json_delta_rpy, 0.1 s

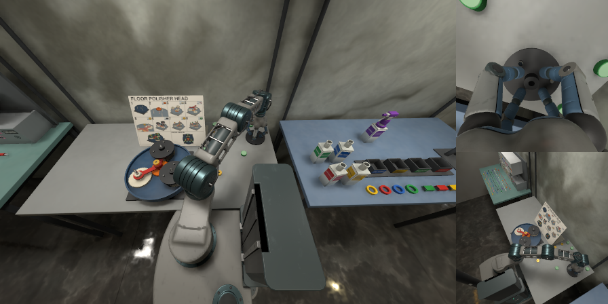R -238 -617 33, 0 0 -100, -31 -95 0, 46, tips 0 -33 158, 33 0 157, 0 32 158, -32 0 157. Base. Head -90 52. Camera -60 88 744, 0 -62 -79, -100 0 0

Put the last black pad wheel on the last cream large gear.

{"arm": {"grip": 0.29}}
